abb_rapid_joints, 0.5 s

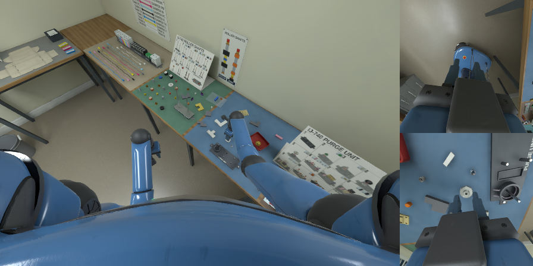R joints -5 26 54 0 -79 135, 573 -176 852, 0 0 -100, -76 65 0, 30. L joints 9 -8 117 0 -108 8, 375 265 960, 0 0 -100, 30 -95 0, 33. Torso joints 817. Base. Camera 96 3 1726, 50 2 -87, 5 -100 0
T_ROB_R: MoveAbsJ [-4.7,25.7,53.7,-0.2,-79.5,134.9], vmax, fine, tool0;
T_ROB_R: g_MoveTo 29.7;
T_ROB_L: MoveAbsJ [9.4,-8.1,116.6,-0.1,-108.4,7.9], vmax, fine, tool0;
T_ROB_L: g_MoveTo 33.5;
Set_torso [817.2];
Set_base [0.0,0.0,0.0];

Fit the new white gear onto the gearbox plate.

T_ROB_R: MoveAbsJ [-4.8,28.9,42.3,-0.2,-71.3,135.2], vmax, fine, tool0;
T_ROB_L: MoveAbsJ [9.5,-8.1,116.7,0.0,-108.5,7.8], vmax, fine, tool0;
Set_base [-0.1,0.0,0.0];
